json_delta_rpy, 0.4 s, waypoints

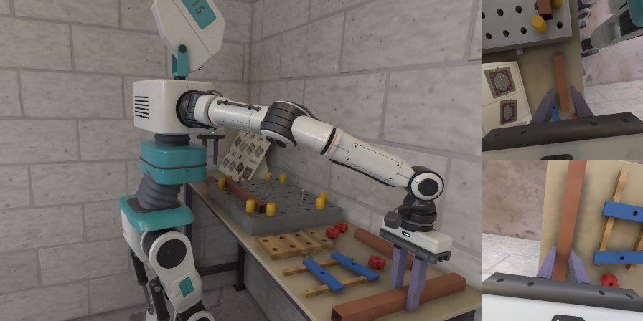R 279 -758 15, 0 0 -100, 18 98 0, 30. L 330 259 118, 0 -1 -100, -99 17 0, 40. Base. Camera -353 -1058 424, 54 82 -19, 84 -54 3

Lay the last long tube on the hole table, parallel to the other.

{"right": {"position": {"x": 0.1, "y": -0.1, "z": 1.0}, "rotation": {"roll": 0.0, "pitch": -0.1, "yaw": 0.0}, "grip": 0.00}, "left": {"position": {"x": 3.0, "y": 23.7, "z": -48.4}, "rotation": {"roll": 0.6, "pitch": 0.0, "yaw": 0.0}}}
